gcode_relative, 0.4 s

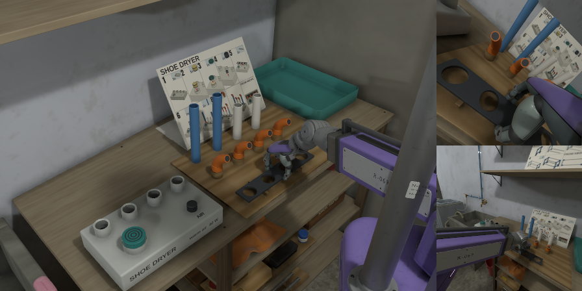R 485 402 38, 0 0 -100, 55 84 0, 53, tips 16 11 123, 24 78 123, 7 78 123, -8 30 74, -16 31 65. Base. Camera -578 339 918, 78 19 -60, 23 -97 0

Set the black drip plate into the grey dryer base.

G91 G1 X-22.9 Y24.9 Z49.3 A0.0 B0.0 C0.0 S38.0
M100 (ring) 0.2 -0.9 -2.9
M100 (little) -0.8 -1.5 -3.8
